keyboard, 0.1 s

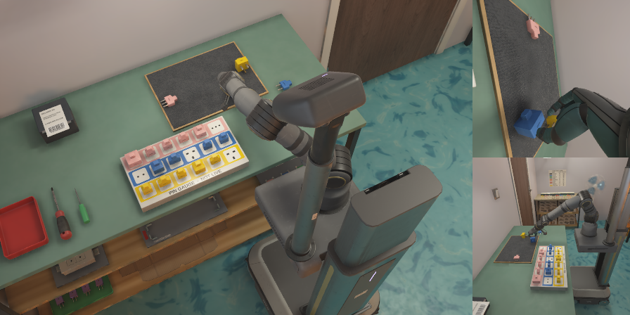R -49 1334 1106, 40 86 33, -67 2 74, 16, tips 13 19 104, 13 59 105, 5 36 62. Base. Camera 1415, -2 85 52, 100 3 0

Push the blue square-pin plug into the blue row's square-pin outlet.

> x1
